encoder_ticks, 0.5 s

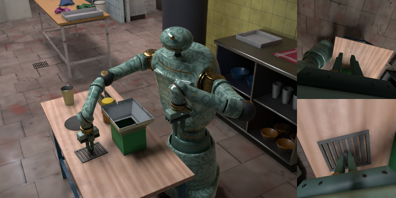R joints 99 15 -107 53 121 -85 159, 652 -148 26, -1 0 -100, -99 11 1, 10. L joints 115 67 -76 114 157 -140 2, 453 328 290, 0 0 -100, 98 -22 0, 24. Torso joints 198. Base. Camera 1276 1130 1111, -55 -67 -49, -76 65 -4
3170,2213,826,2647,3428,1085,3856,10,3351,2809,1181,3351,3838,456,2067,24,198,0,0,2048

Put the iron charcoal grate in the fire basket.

3271,2252,849,2739,3501,981,3919,0,3351,2810,1181,3352,3838,456,2068,24,198,0,0,2048
